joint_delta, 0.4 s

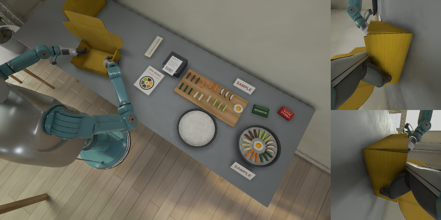R joints 23 28 -36 101 42 -39 -72, 532 -106 40, 75 0 -66, 3 100 3, 5, tips 12 33 124, 20 53 123, 1 52 126. L joints 30 40 -45 97 63 -25 -76, 543 144 44, 75 -7 -66, -2 99 -13, 15, tips 16 -42 122, 21 -72 125, 4 -70 124. Torso joints 321. Base. Camera 63 -655 1066, 24 12 -96, 31 -95 -5

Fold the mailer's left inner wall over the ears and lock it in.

R499505498494510522483495t501519493i500498499m504485491 L505504472481554534427486t505470484i500514497m500510497 B500500500
